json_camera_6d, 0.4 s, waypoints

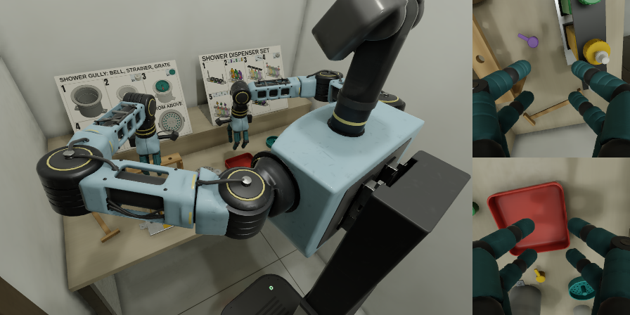R 3 -61 1044, -6 75 66, -34 -64 69, 31, tips 18 -24 131, 19 24 131, -19 24 131, -19 -24 131. L -267 29 820, -6 75 66, 24 65 -72, 39, tips 19 27 131, 19 -28 131, -19 -27 131, -19 27 131. Base. Camera 778, 6 -75 -66
{"right": {"position": [0.003, -0.061, 1.044], "rotation": [-0.940, 0.185, -0.288, -0.337, -0.640, 0.690], "gripper": 0.031, "thumb": [0.018, -0.024, 0.131], "index": [0.019, 0.024, 0.131], "middle": [-0.019, 0.024, 0.131], "ring": [-0.019, -0.024, 0.131]}, "left": {"position": [-0.267, 0.029, 0.820], "rotation": [0.968, -0.120, 0.221, 0.245, 0.649, -0.720], "gripper": 0.039, "thumb": [0.019, 0.027, 0.131], "index": [0.019, -0.028, 0.131], "middle": [-0.019, -0.027, 0.131], "ring": [-0.019, 0.027, 0.131]}, "base": [0.000, 0.000, 0.000]}

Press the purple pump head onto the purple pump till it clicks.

{"right": {"position": [0.003, -0.061, 1.044], "rotation": [-0.940, 0.185, -0.288, -0.337, -0.640, 0.691], "gripper": 0.031, "thumb": [0.018, -0.024, 0.131], "index": [0.019, 0.024, 0.131], "middle": [-0.019, 0.023, 0.131], "ring": [-0.019, -0.024, 0.131]}, "left": {"position": [-0.282, 0.046, 0.862], "rotation": [0.364, -0.605, 0.708, 0.930, 0.282, -0.236], "gripper": 0.038, "thumb": [0.019, 0.027, 0.131], "index": [0.019, -0.028, 0.131], "middle": [-0.019, -0.027, 0.131], "ring": [-0.019, 0.028, 0.131]}, "base": [0.000, 0.000, 0.000]}
